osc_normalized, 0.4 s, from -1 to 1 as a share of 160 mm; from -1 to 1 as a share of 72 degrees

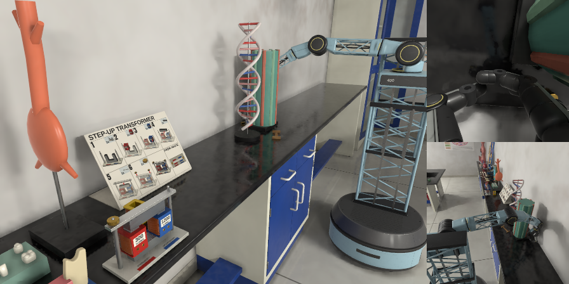R 239 -874 19, 2 4 -100, 100 6 2, 41, tips 0 -33 158, 30 -25 144, 0 31 160, -30 123 158. Base. Camera 2144 77 594, -77 -54 -34, -56 82 -2

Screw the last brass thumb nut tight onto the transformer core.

[0.009, 0.000, 0.000, 0.000, 0.000, 0.000, 0.46, 0.000, 0.000, 0.000, 0.000, -0.009, -0.047, 0.000, 0.000, 0.000, 0.000, 0.000, 0.000, 0.000, 0.000, 0.000]
